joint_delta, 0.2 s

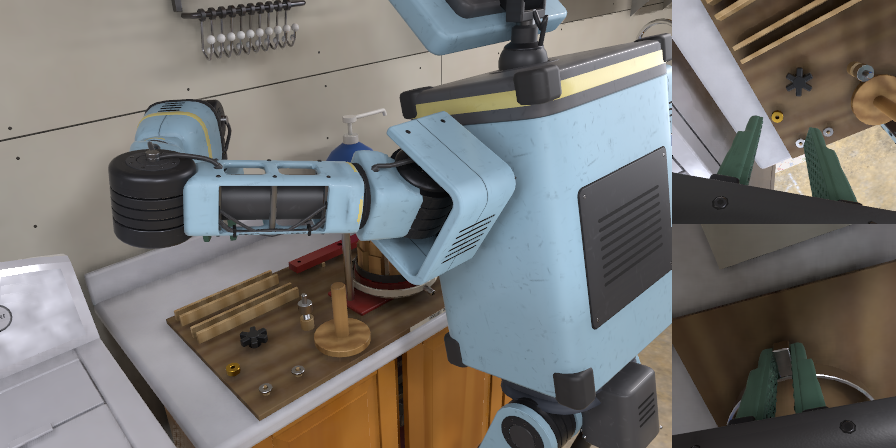R joints 102 51 -119 76 -82 62 -66, 511 -416 32, -1 0 -100, -100 2 1, 14. L joints 131 71 -111 114 -80 91 2, 400 377 263, 1 0 -100, -64 -77 -1, 38. Torso joints 496. Base. Camera -461 747 679, 73 -54 -42, -62 -78 -8

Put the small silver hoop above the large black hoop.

R554512488556503527536486 L501502500501500501499500 B500500500
